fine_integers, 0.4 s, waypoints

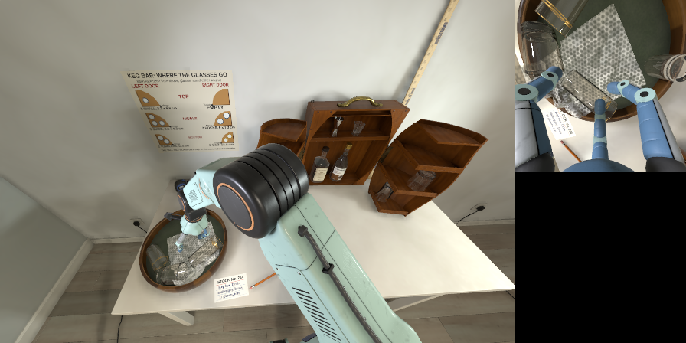R 399 439 126, 3 23 -97, 81 -58 -11, 56, tips 0 -68 147, 18 10 146, -17 9 147. Base. Head -3 43. Camera 53 206 784, 73 -4 -68, -5 -100 0
39866,43902,12591,-26249,-13313,-2002,5626,0,-6838,14653,1805,1040,14640,-1683,920,14683,0,0,0,-497,7488

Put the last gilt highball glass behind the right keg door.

36904,56459,10994,-27274,-11076,-787,5704,0,-6858,14649,1802,1037,14602,-1637,904,14685,-5,1,-2,-499,7490
